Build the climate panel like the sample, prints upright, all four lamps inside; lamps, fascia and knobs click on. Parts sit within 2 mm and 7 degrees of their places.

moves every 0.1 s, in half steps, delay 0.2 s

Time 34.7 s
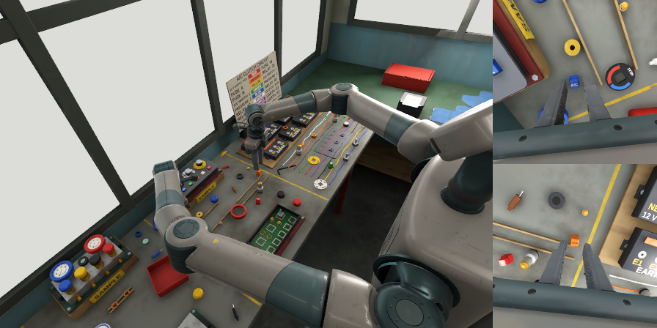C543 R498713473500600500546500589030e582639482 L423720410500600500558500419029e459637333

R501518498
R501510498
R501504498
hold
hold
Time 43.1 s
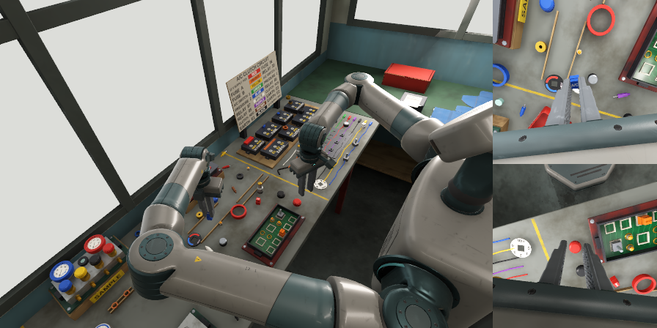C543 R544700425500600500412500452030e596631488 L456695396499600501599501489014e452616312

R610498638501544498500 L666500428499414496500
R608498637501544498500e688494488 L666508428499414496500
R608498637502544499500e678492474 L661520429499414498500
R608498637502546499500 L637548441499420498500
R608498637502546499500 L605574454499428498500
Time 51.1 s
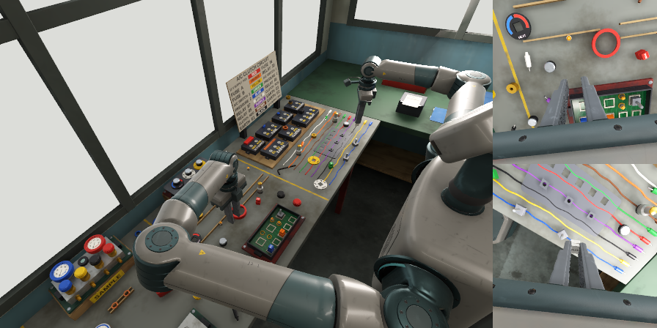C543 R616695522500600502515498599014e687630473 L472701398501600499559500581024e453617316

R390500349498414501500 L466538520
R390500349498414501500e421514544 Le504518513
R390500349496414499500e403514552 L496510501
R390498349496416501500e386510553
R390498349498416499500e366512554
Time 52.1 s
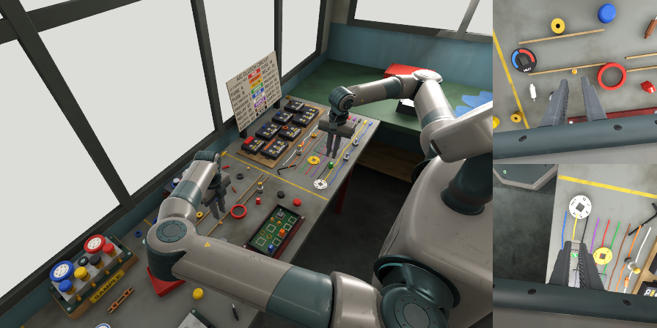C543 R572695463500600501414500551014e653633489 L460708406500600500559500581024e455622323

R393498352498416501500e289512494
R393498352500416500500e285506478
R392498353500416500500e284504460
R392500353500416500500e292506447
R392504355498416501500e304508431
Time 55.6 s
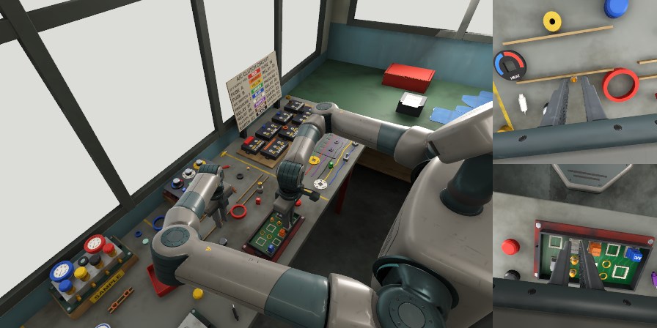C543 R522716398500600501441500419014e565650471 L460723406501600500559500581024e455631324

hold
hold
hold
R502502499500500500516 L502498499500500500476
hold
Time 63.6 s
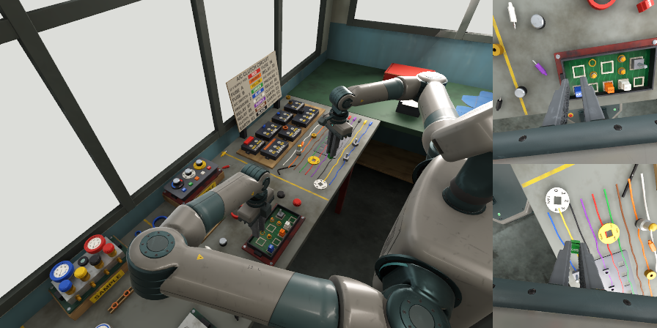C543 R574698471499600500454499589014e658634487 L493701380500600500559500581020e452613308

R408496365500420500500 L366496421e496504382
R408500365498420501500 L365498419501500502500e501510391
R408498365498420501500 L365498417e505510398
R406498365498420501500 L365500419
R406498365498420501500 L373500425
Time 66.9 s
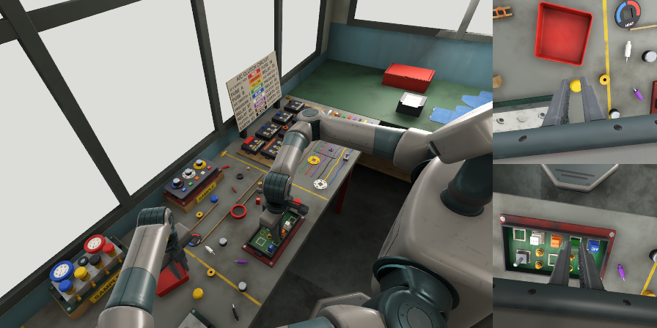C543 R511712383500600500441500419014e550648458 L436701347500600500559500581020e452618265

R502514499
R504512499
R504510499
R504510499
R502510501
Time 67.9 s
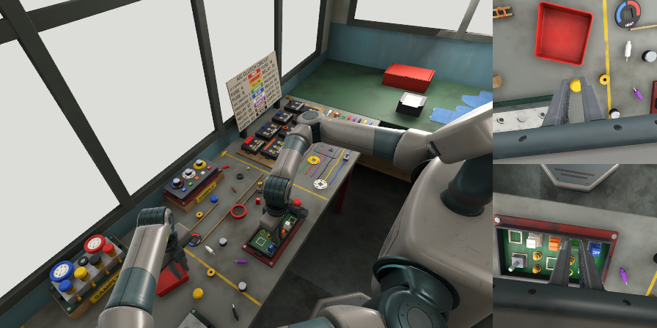C543 R511716383500600500441500419014e550651458 L436701347500600500559500581020e452618265

hold
R504498499
R504484499
R504462501
R515436514
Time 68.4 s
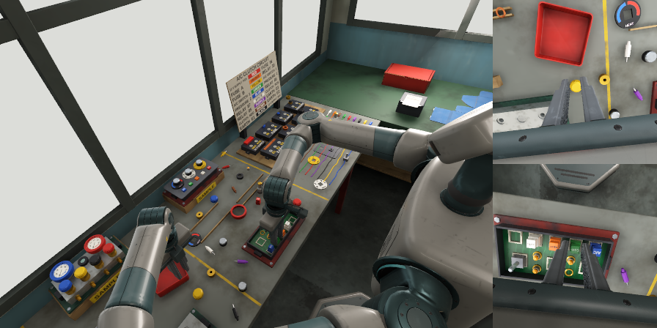C543 R511717383500600500441500419024e550651458 L436701347500600500559500581020e452618265

R531414535500502500500
R554414563e554440561
R577434592e588448585
R596460613500504500500e618468596
R607480627
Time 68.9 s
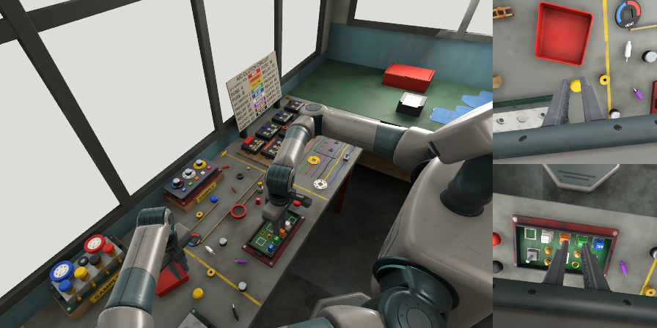C543 R515705387500600500440500420024e553643462 L436701347500600500559500581020e452618265

R610492630
R610498630501504498500
R610500630
R610500630501504498500
R612498630e696490548
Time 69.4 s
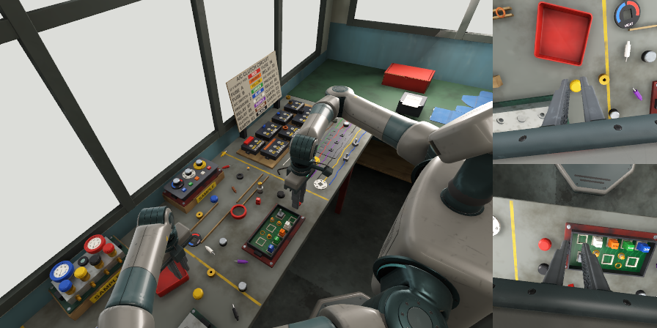C543 R535700411499600500439499421024e581639482 L436701348500600500559500581020e452618265

R612498630500504500500e706488535
R609498628e704482519
R609500628500504500500
R609498628502504499500 L502498499
R609498628502504499500
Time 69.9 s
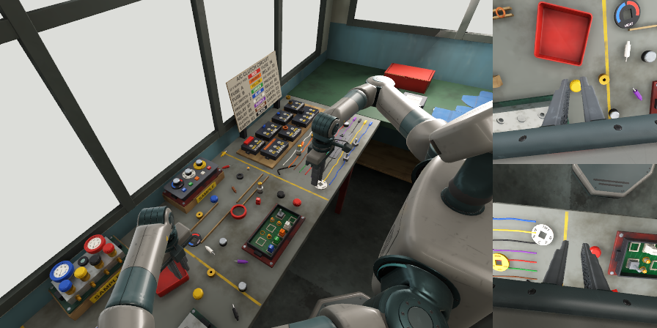C543 R556700437500600499437499423024e622637492 L436701348500600500559500581020e452618265

R610498630502504499500
R610498630
R608498631502504499500
R607500629
R603508622502504499500
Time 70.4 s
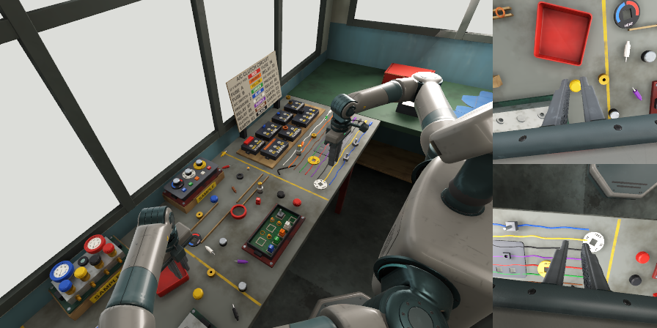C543 R578700464500600499435499424024e660634486 L436701348500600500559500581020e452618265

R593518610
R574530587
R551540558502502499500
R528538531
R512526513
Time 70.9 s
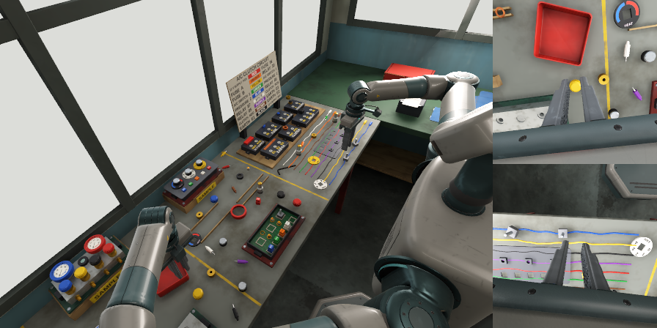C543 R597703488499600499433499425024e682632476 L436701348500600500559500581020e452618265

hold
hold
hold
hold
hold
hold
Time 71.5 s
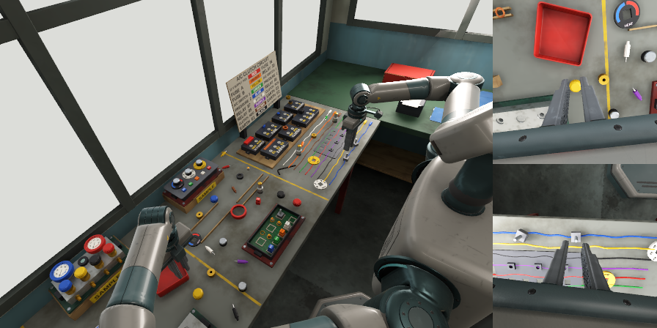C543 R601708492500600500433500426024e684631475 L436701348500600500559500581020e452618265

R498496494
hold
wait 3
R501524498
R501550498
R501566498
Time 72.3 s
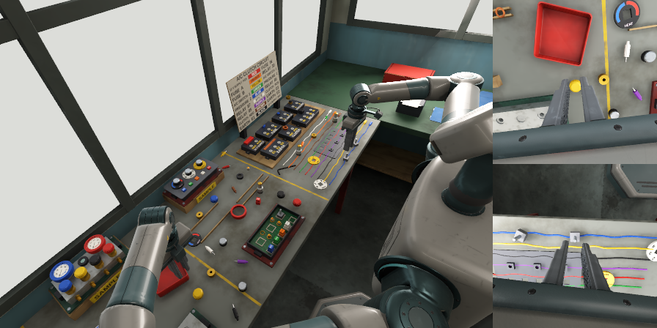C543 R601708492500600500433500426024e684632475 L436701348500600500559500581020e452618265

R501562498
R499546498
R499532498
R501518498
R501510498
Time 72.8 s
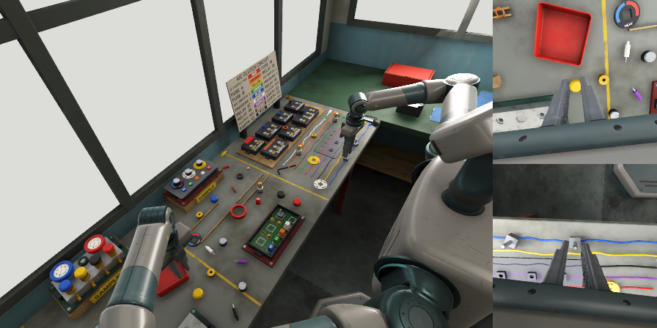C543 R601719492500600500433500426024e683633476 L436701348500600500559500581020e452618265

R501504498
hold
hold
hold
R499498498500500500476
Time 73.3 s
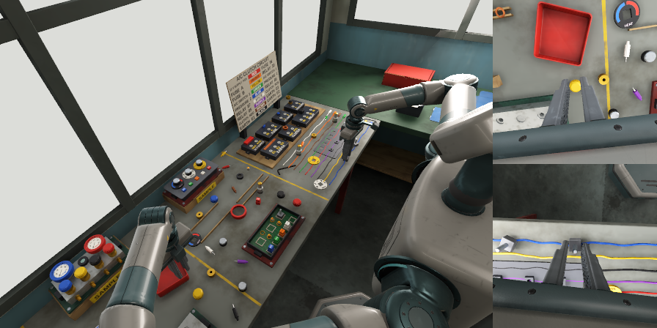C543 R601722492500600500433500426024e682633476 L436701348500600500559500581020e452618265

hold
hold
hold
R501494498
R501472498
R501444498
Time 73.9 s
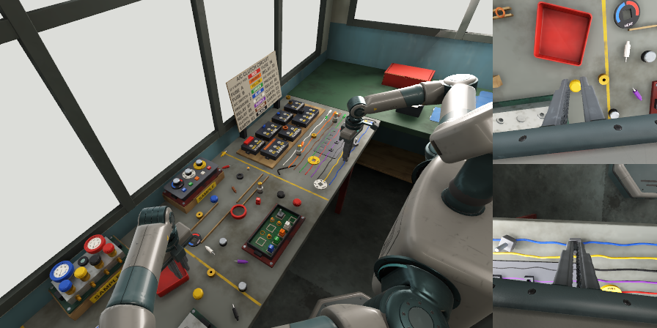C543 R600722492500600500433500426006e682634476 L436701348500600500559500581020e452618265

R496406493
R487382483
R460378456500502500500
R430396427
R401432398e401506554
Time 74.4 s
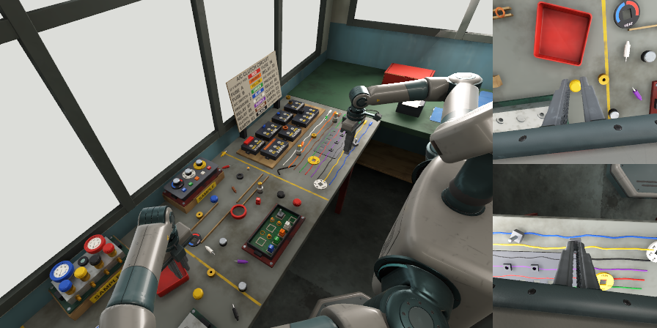C543 R599707490499600500433500426006e683632476 L436701348500600500559500581020e452618265

R386464382499502498500e373508563
R378484376e354506562
R376494372500502500500e337512557
R376496372e320510547
R376498370498502501500e311514537
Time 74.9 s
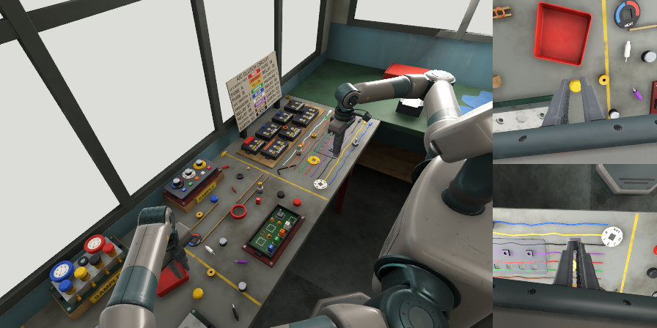C543 R579696470500600500431501427006e665633485 L436701348500600500559500581020e452618265

R376498370498502501500e303508525
R376498370
R376498372501502502500
R376498372
R376498372499504502500
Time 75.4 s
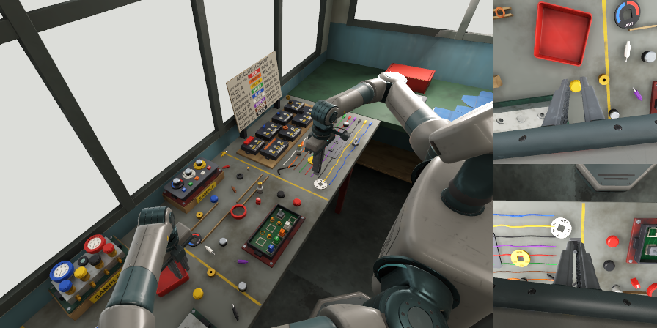C543 R554696445501600500431501428006e627635492 L436701348500600500559500581020e452618265

R376498372e307502447
R376498372 Le499496504
R376500372
R379510373501502502500
R383524380
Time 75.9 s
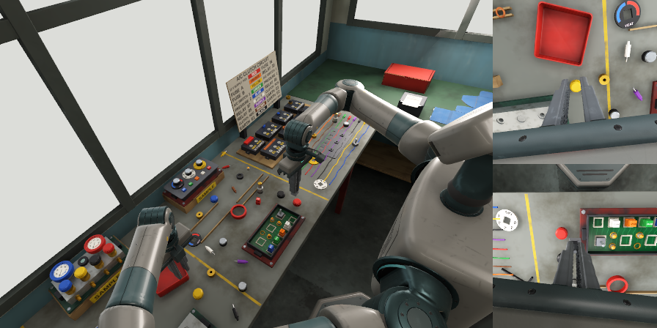C543 R528696419501600500429501429006e587635484 L436701348500600500559500581020e452618265

R406554403
R433578430499502502500
R464586463
R485576486
R498550499
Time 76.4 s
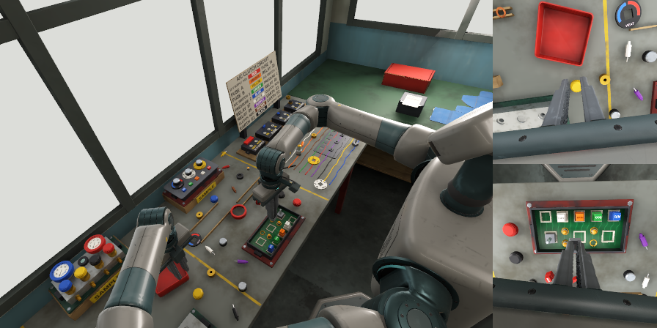C543 R508705398501600501428501430006e558640467 L436701347500600500559500581020e452617265

hold
hold
hold
hold
hold
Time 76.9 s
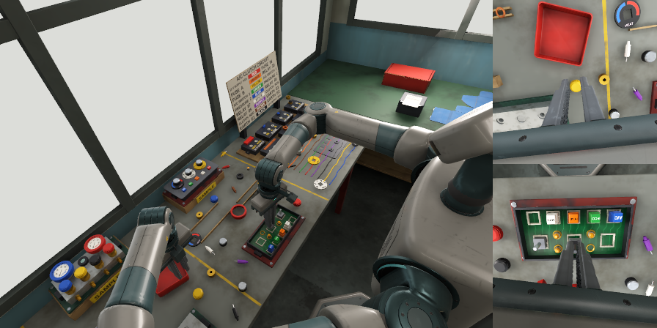C543 R506713397500600500428500430006e557646465 L436701347500600500559500581020e452617265

hold
hold
R505498503
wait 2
R504498501
hold
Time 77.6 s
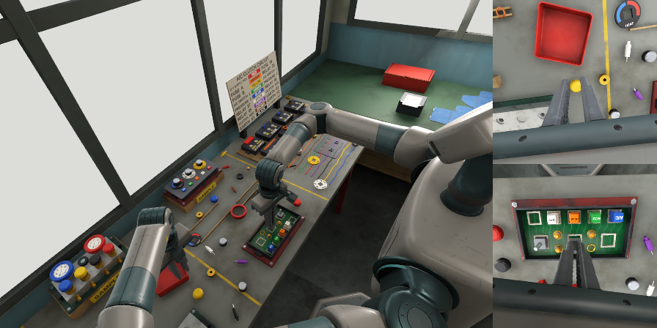C543 R507713398500600500428500430006e558646466 L436701347500600500559500581020e452617265

hold
R502504501
R502510501
R502514501
R504514499
R504512499
R502510499
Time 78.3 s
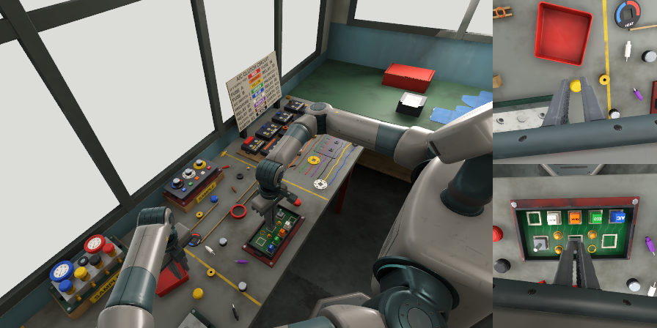C543 R507715398500600500428500430006e558647466 L436701347500600500559500581020e452617265

R502510501
R502508501
R502508501
hold
hold
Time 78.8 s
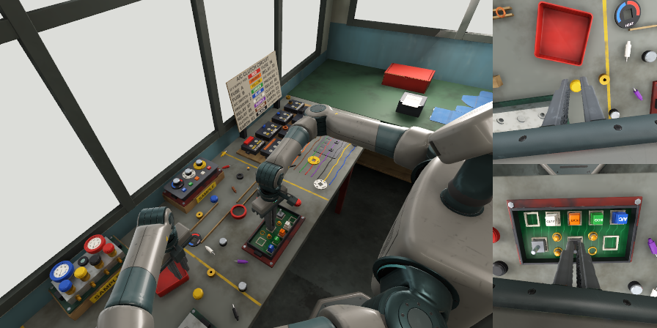C543 R507717398500600500428500430006e558649466 L436701347500600500559500581020e452617265

R502502501500500500518
hold
hold
hold
R504496501
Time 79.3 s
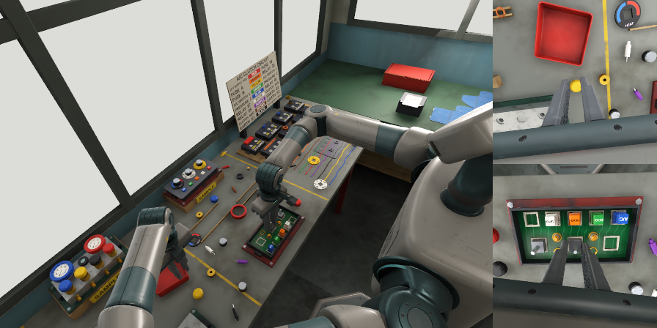C543 R507717398500600500428500430025e558649466 L436701347500600500559500581020e452617265

R504474501
R508448506
R523418522500504500500
R547404546500506500500
R578418579500508500500
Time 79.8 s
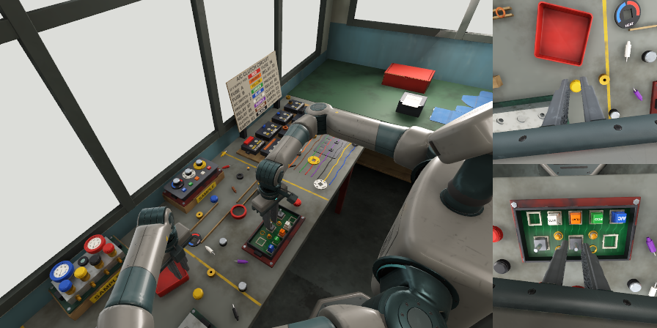C543 R507713398500600500428500430024e558647466 L436701348500600500559500581020e452617265

R600444604500508500500
R616472622500510500500
R624490628500510500500
R626496629499510498500
R626500628501508498500e685488562
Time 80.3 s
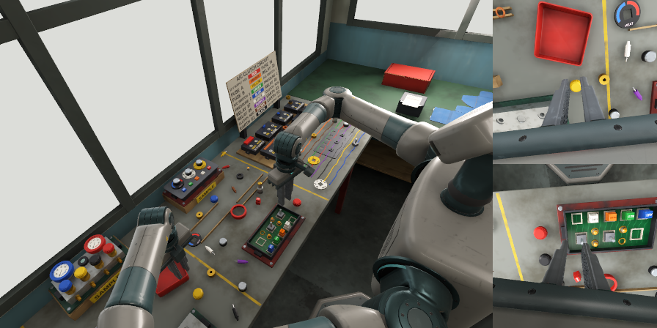C543 R523700416499600500424499435024e575639479 L436701348500600500559500581020e452617265

R624498628501510498500
R624498628502510499500
R624498630499510498500
R626500629500510500500
R624500630501508498500e691486489
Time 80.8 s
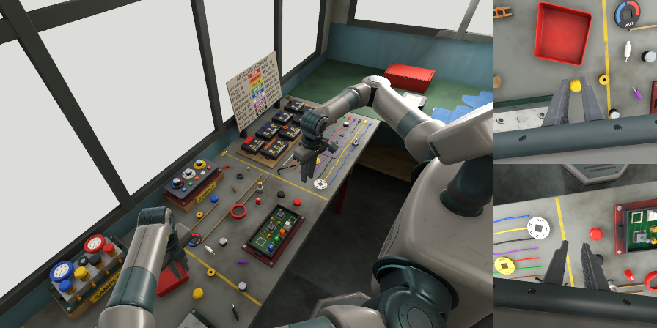C543 R548700442499600500420499440024e613637491 L436701348500600500559500581020e452618265

R624500628502510499500
R624498628502510499500
R624498628502510499500
R624498628502510499500
R624498628502510499500
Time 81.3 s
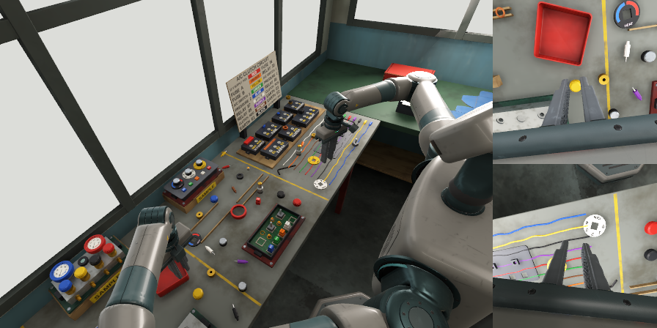C543 R573701468499600499416499445024e653635489 L436701348500600500559500581020e452617265

R624498628502510499500
R624498630501510498500
R624498628502508499500
R621500627502508499500
R611512615502508499500
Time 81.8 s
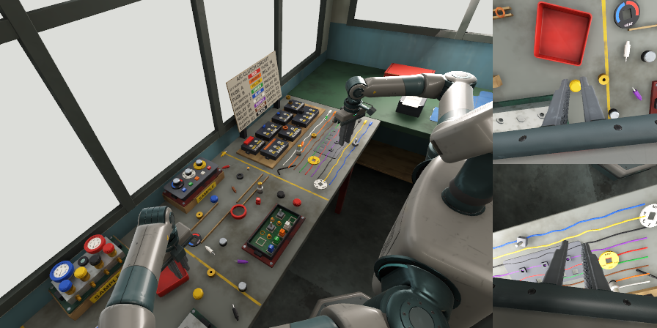C543 R597701495499600499413499451024e680632478 L436701348500600500559500581020e452617265

R597524601502508499500
R570536573
R545542545502504499500
R521532521
hold
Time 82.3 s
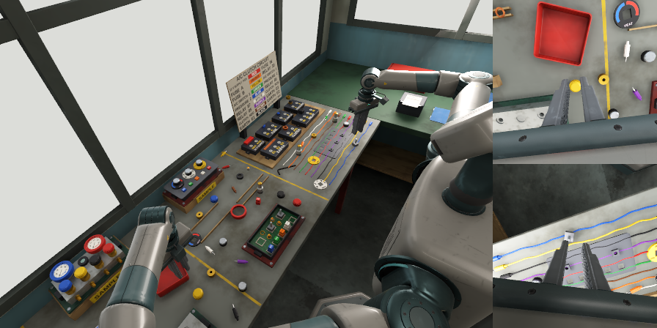C543 R617705516499600499411499455024e690629471 L436701348500600500559500581020e452617265

hold
hold
hold
hold
hold
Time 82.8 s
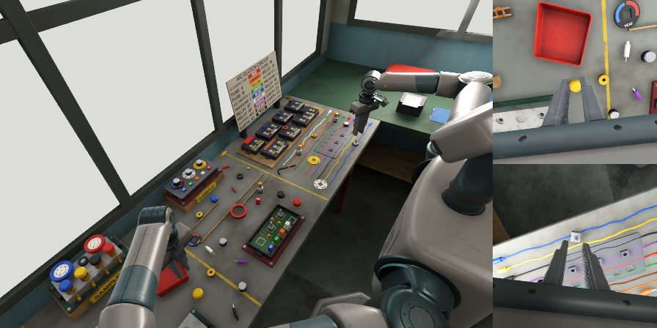C543 R619708518499600500410499456024e690629471 L436701348500600500559500581020e452617265

R496498495
hold
hold
R499496496
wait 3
R501524498
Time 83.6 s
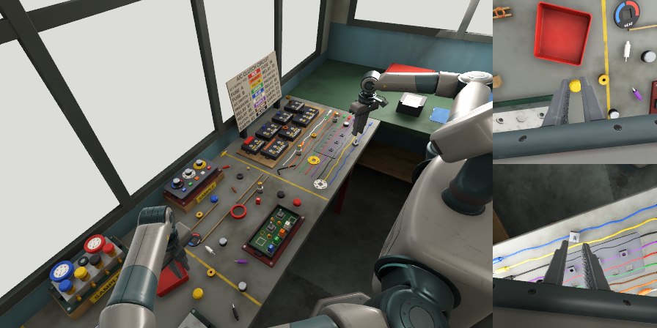C543 R618708517499600500410499456024e690629471 L436701348500600500559500581020e452617265

R501548498
R501564498
R502560499
R502546499
R501532498502500499500
R499518498
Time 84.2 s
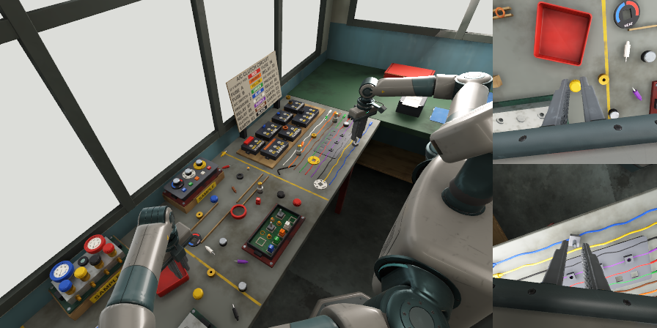C543 R619717517500600500410499456024e689630472 L436701348500600500559500581020e452617265

R501510496
R499504498
hold
hold
hold
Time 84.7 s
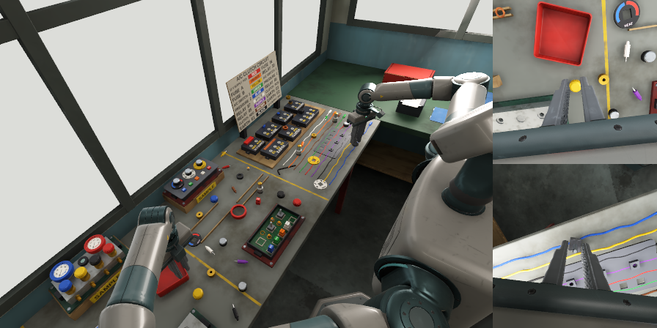C543 R619722517500600500410500456024e688631473 L436701348500600500559500581020e452617265

hold
hold
R501496498
hold
hold
R501496498500500500475
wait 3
R501486498
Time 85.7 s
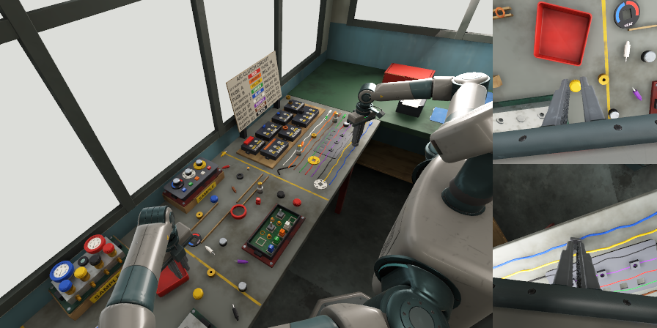C543 R619722517500600500410500456006e688631473 L436701348500600500559500581020e452617265

R501462498
R499428496500498500500e509498495
R495396491500494500500e511498495
R477380473500492500500e504498499
R452384445500488500500e492498509
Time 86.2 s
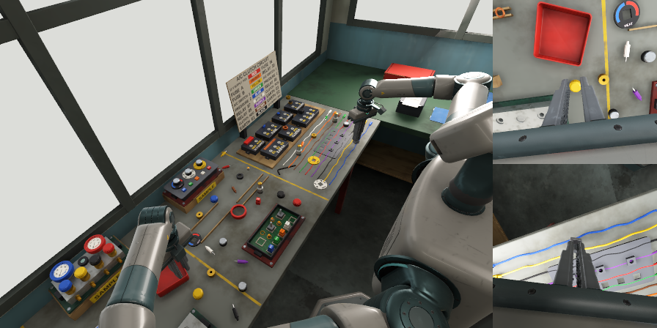C543 R619715517500600500410500456006e689630472 L436701348500600500559500581020e452617265

R424408414500488500500
R403444391499488498500
R393472378498488499500
R387490373498486499500
R387496371498486501500e415512550
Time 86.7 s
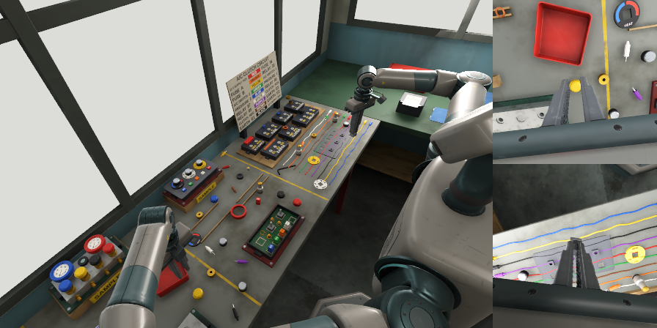C543 R606697504500600501414501449006e688630473 L436701348500600500559500581020e452618265

R387500371498486501500e401510552 Le499498504
R387498371499488502500e386508553
R386500369499488502500e374508552
R387498371498488501500
R387498371498488501500
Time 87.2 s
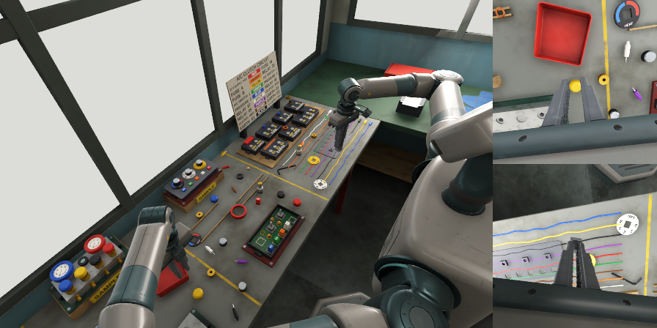C543 R583696479500600501419501441006e671632483 L436701348500600500559500581020e452617265

R385498372498488501500
R385498372498486501500
R387498371500486500500e313512516
R387498371500486500500e307506503
R387498373501488502500e306504487
